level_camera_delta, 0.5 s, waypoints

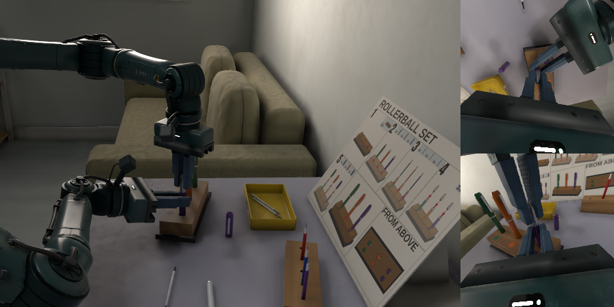R -77 467 855, 88 19 43, 44 -1 -90, 13. L -76 427 856, 0 100 1, -88 -1 48, 11. Base. Camera 548, 2 39 92, 100 -5 0

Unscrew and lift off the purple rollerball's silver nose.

R500500500499500500487 L500500498501397500489 B500500500
